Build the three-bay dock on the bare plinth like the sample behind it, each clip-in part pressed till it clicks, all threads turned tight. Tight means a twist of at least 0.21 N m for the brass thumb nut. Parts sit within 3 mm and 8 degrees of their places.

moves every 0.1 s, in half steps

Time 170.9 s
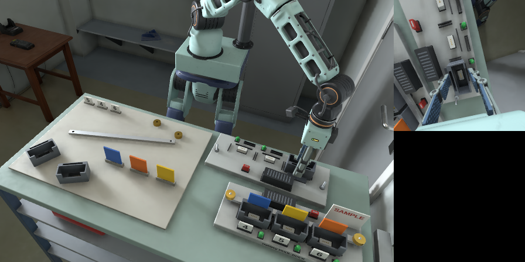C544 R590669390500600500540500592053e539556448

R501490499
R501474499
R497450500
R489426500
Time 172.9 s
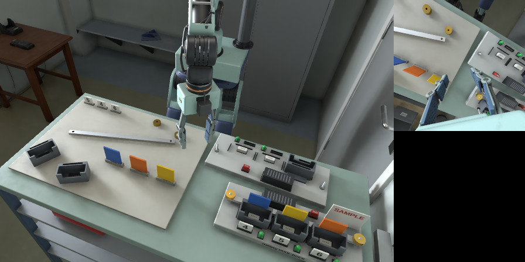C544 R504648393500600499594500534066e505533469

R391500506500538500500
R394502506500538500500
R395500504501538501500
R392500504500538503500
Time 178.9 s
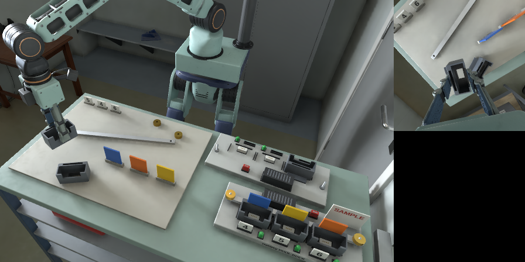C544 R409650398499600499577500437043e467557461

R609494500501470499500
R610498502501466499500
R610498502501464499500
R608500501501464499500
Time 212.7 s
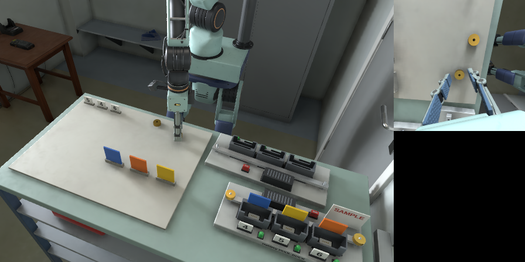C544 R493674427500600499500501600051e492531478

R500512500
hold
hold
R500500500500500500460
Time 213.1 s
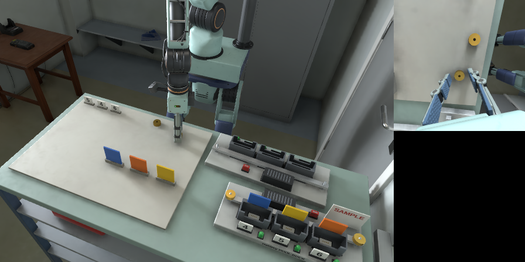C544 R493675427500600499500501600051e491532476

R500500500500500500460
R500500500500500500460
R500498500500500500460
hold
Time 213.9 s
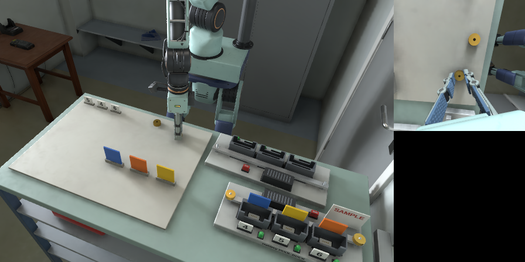C544 R493674427500600499500501600027e491532477

R501466499
R509440495
R522422488500498500500
R548422478501492501500
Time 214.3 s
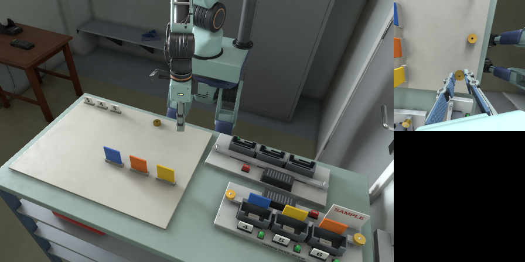C544 R496660425500600499498501600027e495527485

R572436466500488500500
R589456458501482499500
R595472453501478499500
R598486453500476500500
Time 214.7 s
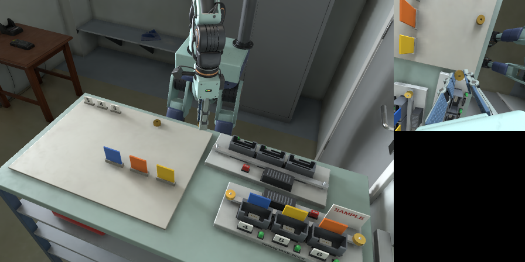C544 R515652416499600500484500599027e501526484

R601494453499474499500
R598498453499472499500
R600500452499472499500
R600502452499470499500
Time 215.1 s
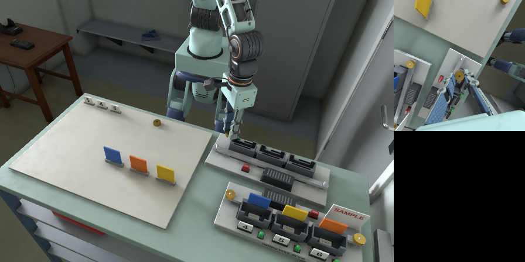C544 R537651406500600500464500593027e505530473

R601502453499468499500
R601500453499468499500
R598500453499470499500
R600500452499470499500
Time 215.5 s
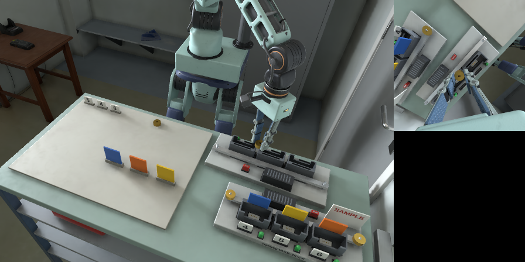C544 R559651396500600500443500582027e512539460

R598500453499470499500
R599500454499470499500
R601500453499472499500
R601502453499474499500
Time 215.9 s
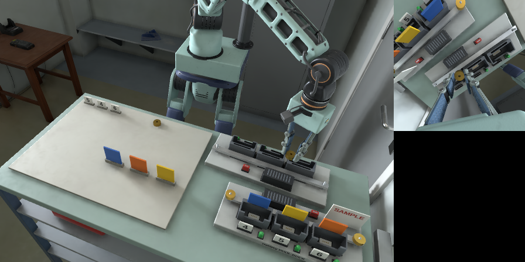C544 R581651386501600500427500568027e523550449

R601506453499476499500
R597510454497480500500
R592514456497482500500
R569524466497488500500
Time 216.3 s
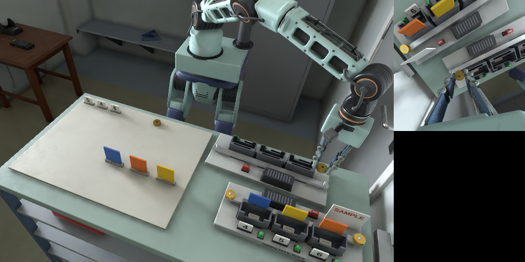C544 R601654377500600500417500556027e540567441

R545532478499494499500
R522530488
R507524496
R500514497499500499500
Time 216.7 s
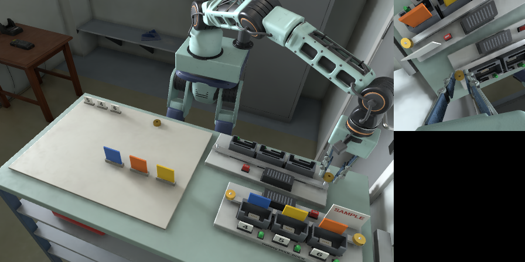C544 R605660375501600500417500555027e546576439

R499504499
hold
hold
hold
hold
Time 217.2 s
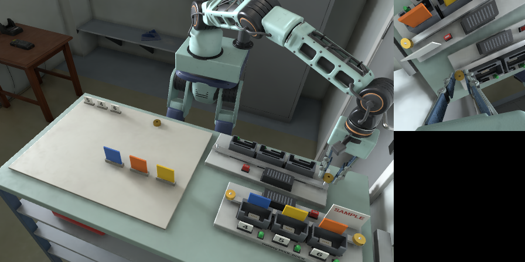C544 R605660375501600500417501555027e546576439

R500504500
R500510500
R500514500
R500512500499500501500
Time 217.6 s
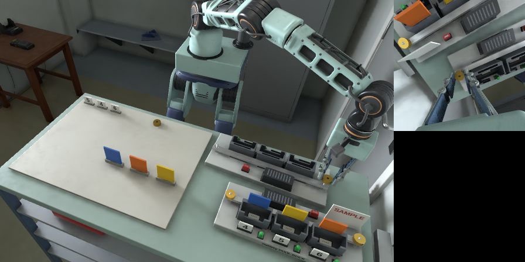C544 R605662375501600500417501555027e546576439

R500512500
R500510500
hold
hold
hold
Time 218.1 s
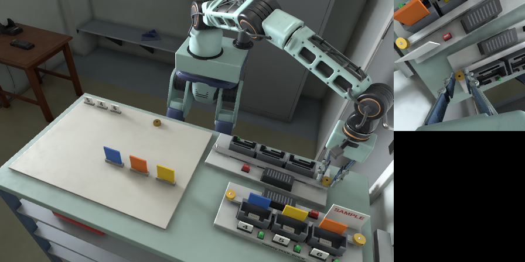C544 R605664375500600499417501555027e546577439

R500506500
R500512500
R500514500
R500510500500504500500
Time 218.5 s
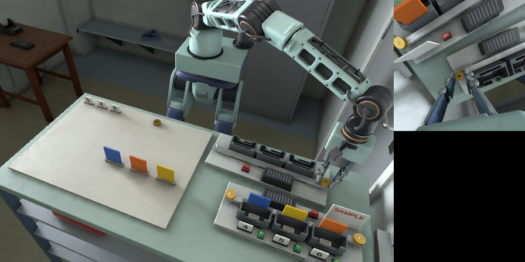C544 R605666375500600499417501555027e546578439

R500504500500530500500
R500500500500562500500
R500500500500588500500
R500500500500604500500
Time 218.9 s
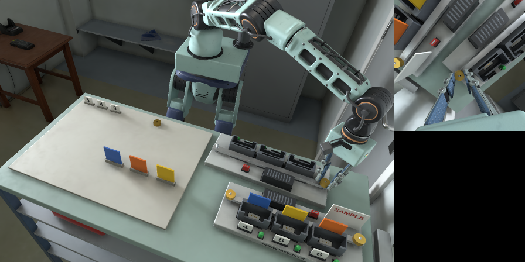C544 R605667375500600499446501584027e548577439

R500500500500610500500
R500502500500612500500
R500500500500612500500
R500500500499610501500
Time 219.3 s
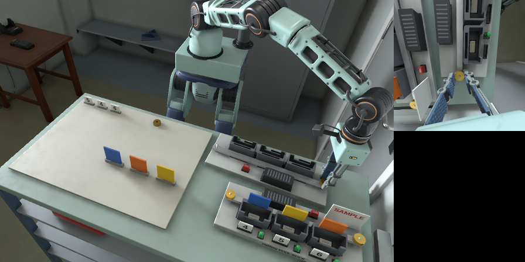C544 R605667375501600500525500597027e551576441

R500500500499610501500
R500500500497612500500
R500500500497612500500
R500500500499612501500
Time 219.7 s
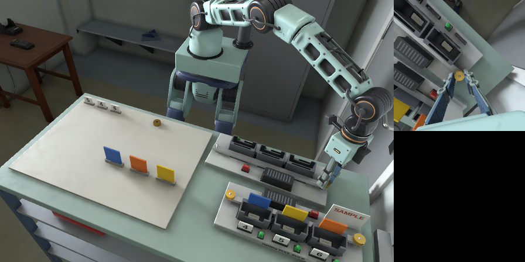C544 R605667375501600499588500547027e554574444

R499500499499612501500
R499500499499612501500
R499500499499612501500
R499500499499612501500
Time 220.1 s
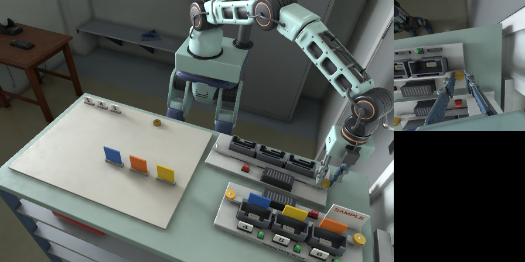C544 R605667375501600499594499467027e557574446

R499500499499612501500
R499500499499610501500
R499500499499612501500
R499500499499612501500
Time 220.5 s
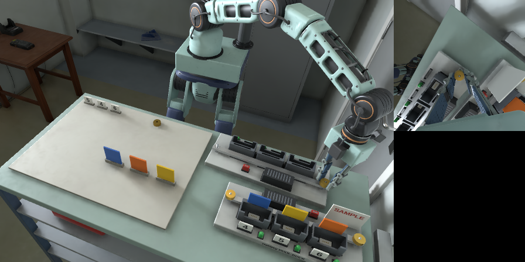C544 R606667375500600500539499408027e561574448

R499500499499612501500e508500506
R499500499499610501500
R499500499497598500500
R499500499497580500500
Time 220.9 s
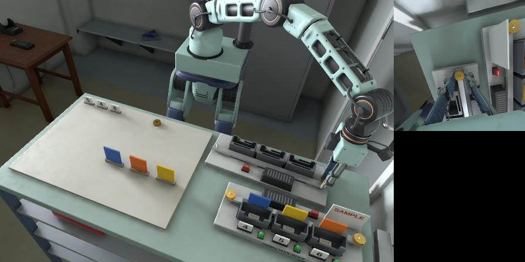C544 R606667375500600499462500407027e563574449

R499500499499546501500
hold
hold
hold
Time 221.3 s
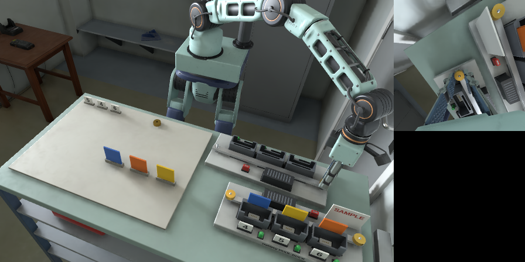C544 R606667375500600500444500417027e564574449

R499500499500474500510
R497500500500444500507
R497498500500416500500
R501498501500394500500
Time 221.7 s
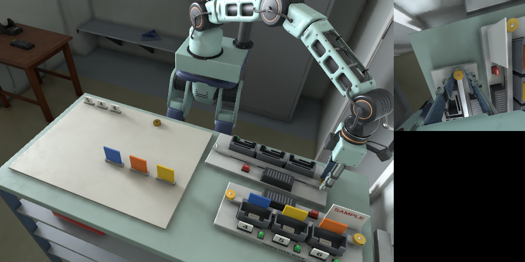C544 R605667375500600500478500402034e562574448

R501498501500386500500
R500500500500384500500
R500498500500382500500
R500500500500384500500
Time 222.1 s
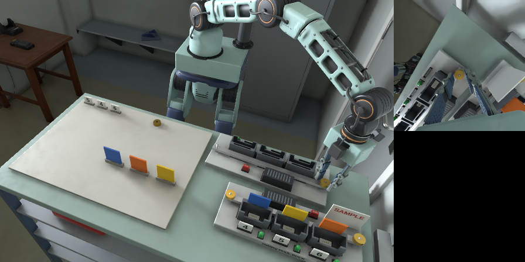C544 R605666375500600499559499420034e559573447

R503500500501384499500
R500500500501384501500
R500500500501384501500
R501500501500384500500
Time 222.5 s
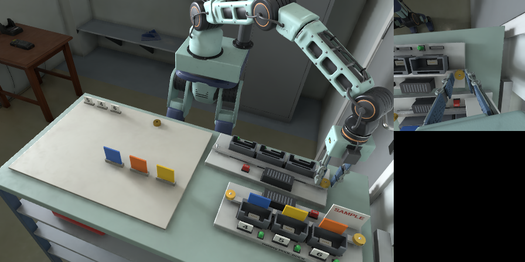C544 R605666375500600499600500494034e555574445

R500500500500386500500
R500500500500384500500
R500500500501384501500
R500500500501382501500
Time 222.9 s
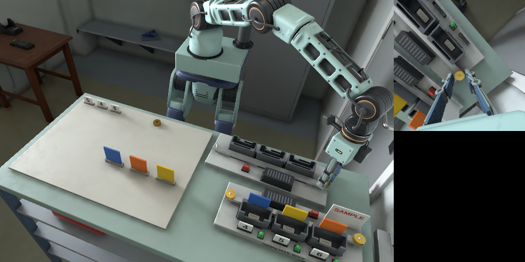C544 R605666375500600499570501571034e552574443

R500500500501384499500
R500500500501384499500
R500500500500384500500
R500500500500384500500
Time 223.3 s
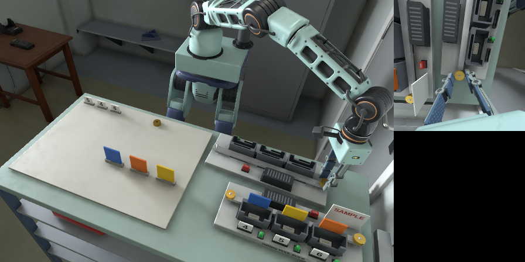C544 R605666375501600499491501600034e549576441

R501502501500384500500
R500502500500384500500
R500500500500384500500
R500498500500384500500
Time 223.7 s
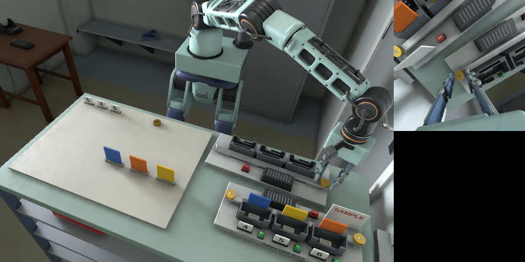C544 R605666375501600499418501557034e547577439

R500500500500386500500
R500502500500388500500
R500500500500404500500
R500500500500434500486
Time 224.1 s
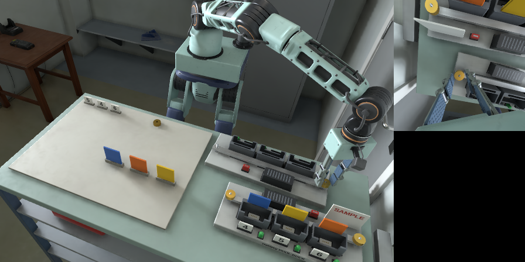C544 R605666375501600500402501482034e544579437

R500500500500494500500
R500500500500552500500e501500501
R500500500500590500500
R500500500500608500500
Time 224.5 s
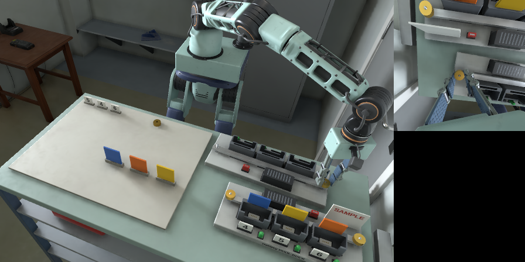C544 R605666375501600500400501507027e545579438

R500500500500614500500
R500500500500616500490
R500500500499616501500
R499500499499616501500
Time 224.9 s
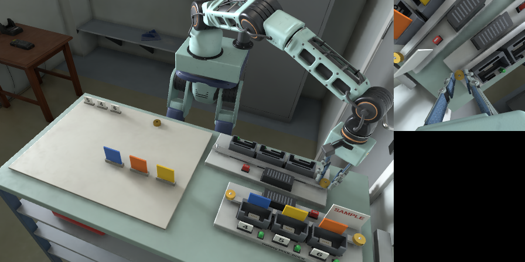C544 R605666375501600499440501580027e548577439

R499500499500614500500
R499500499500616500500
R499500499500616500500
R499500499499614501500
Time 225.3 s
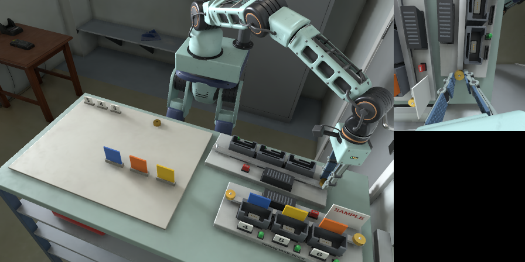C544 R605666375501600500521500598027e551576441

R499500499499614501500
R499500499500614500500
R499500499500614500500e510496507
R499500499499616501500
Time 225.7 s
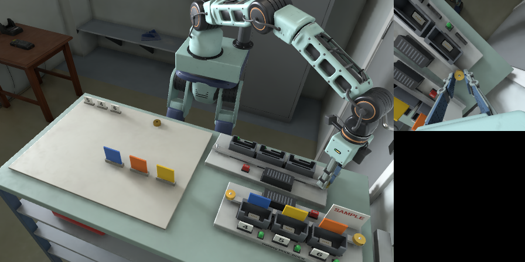C544 R605666375501600500587499549027e554575443

R497500500499614501500
R499500501499614501500
R497500500500616500500
R499500499500616500500
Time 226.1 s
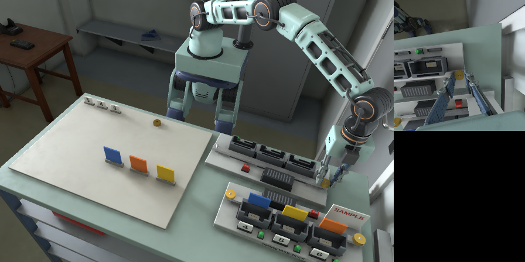C544 R605667375501600500594499465027e557574445

R499500499499614501500
R500500500499614501500
R499500499499614501500
R499500499500616500500
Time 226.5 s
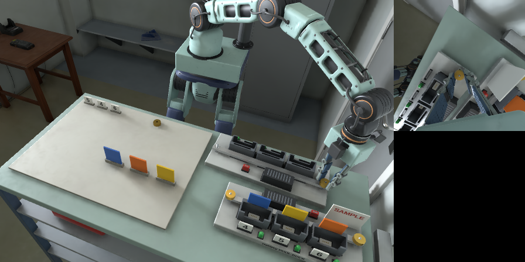C544 R605667375501600499536499407027e560574448

R499500499500616500500
R499500499499614501500
R499500499499602501500
R499500499500582500500
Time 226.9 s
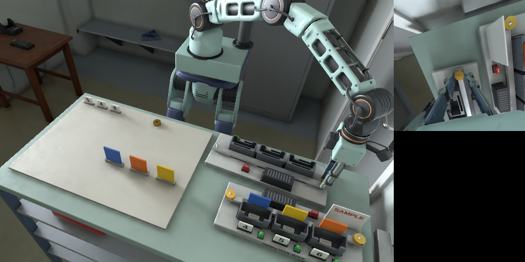C544 R605667375501600499456500410027e563574450

R499498499500546500500
R499498499499516501500
hold
hold
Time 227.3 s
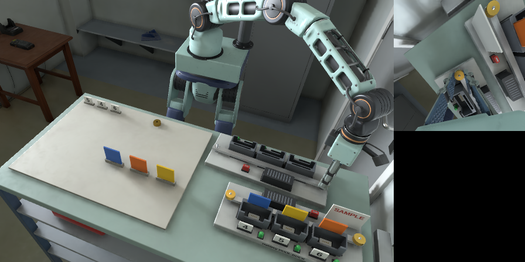C544 R605667375501600499438500421027e564574450

R499498499500474500510
R499498499500442500507
R499500499499414501500
R501502501500392500500
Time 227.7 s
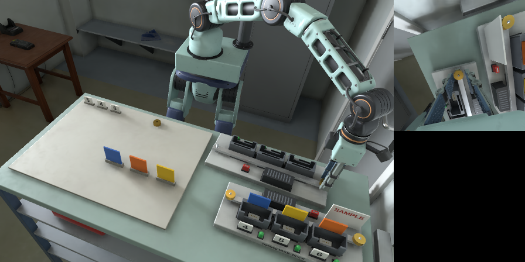C544 R605666375501600499471499404034e563574449

R501502501501384501500
R500500500500384500500
R501500501500382500500
R501500501500382500500e479500486
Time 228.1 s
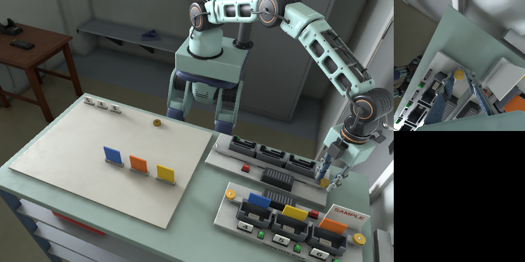C544 R605667375501600499555499416034e560573447

R500500500500384500500
R500500500501384501500
R500498500501384501500
R500500500500382500500
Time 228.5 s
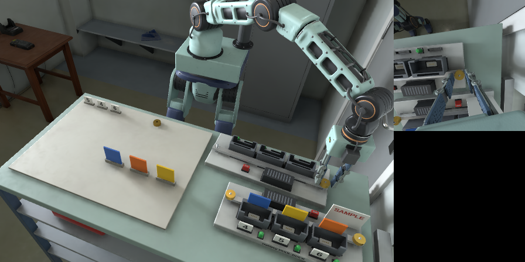C544 R605666375500600499599500488034e556574445

R500502500501382499500
R500500500500384500500
R500500500500384500500
R500500500500384500500
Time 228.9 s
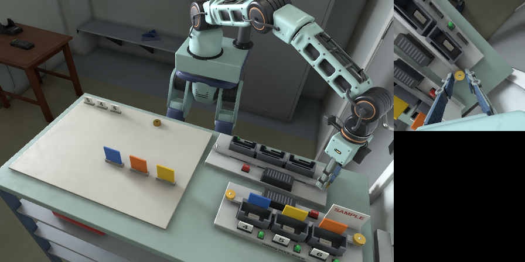C544 R605666375501600499573500568034e552574443

R500500500501382501500
R500500500501382501500
R501500501500382500500
R500502500500382500500
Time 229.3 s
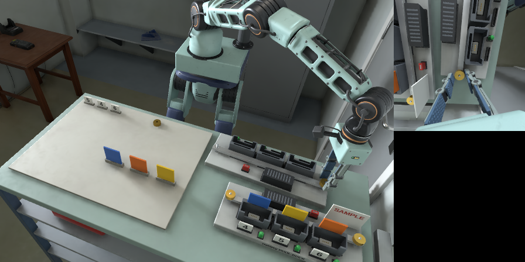C544 R605666375501600499495501600034e549576441

R500500500500382500500
R500500500500384500500
R500500500500386500500
R501500501500382500500
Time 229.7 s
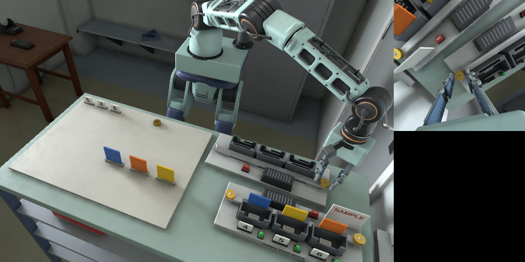C544 R605666375501600499420501560034e547578439

R500500500500384500500
R500500500501386501500
R500500500501404501500
R500500500500434500486
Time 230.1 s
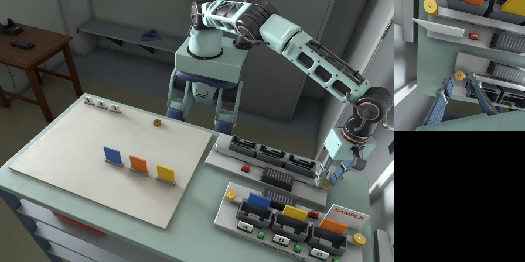C544 R605666375500600500401500483034e545580437

R500500500499494499500
R500500500500554500500e500500500
R500500500500592500500
R500500500500608500500
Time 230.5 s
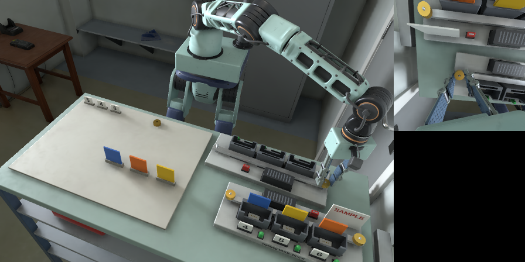C544 R605666375501600500400501509027e545579437

R500500500500614500500
R500500500500614500490
R500500500500614500500
R500500500500614500500
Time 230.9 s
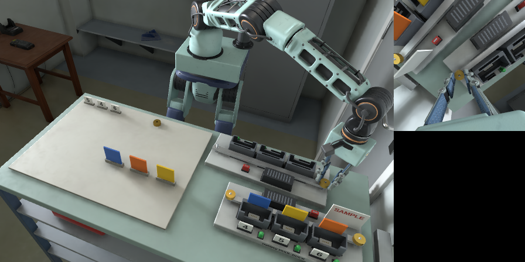C544 R605667375501600500441501581027e547577439

R500500500499614501500
R500500500499616501500
R499500499500614500500
R499500499500614500500
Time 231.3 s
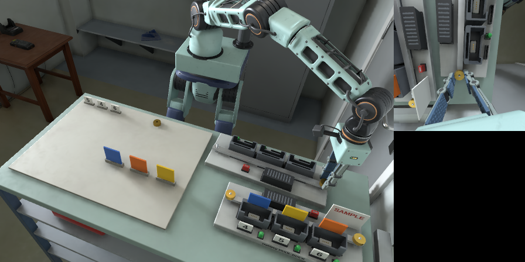C544 R605667375501600500522500598027e550576441

R499500499499616501500
R500500500499616501500
R499500501499616501500
R499500501499616501500
